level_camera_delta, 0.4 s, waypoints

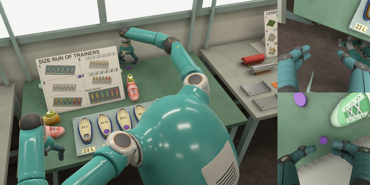R -91 979 1352, 3 100 7, -97 1 25, 36, tips 0 -27 129, 12 26 130, -12 26 131. L -365 868 554, -1 100 1, 85 0 52, 72, tips 0 45 146, 12 -44 147, -12 -44 146. Base. Camera 1015, -1 67 74, 100 2 0

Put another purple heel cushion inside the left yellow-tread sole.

R500531498500501499500t500500500i500500500m500500500 L500500501500500500501t500500500i500499500m500500500 B500500500
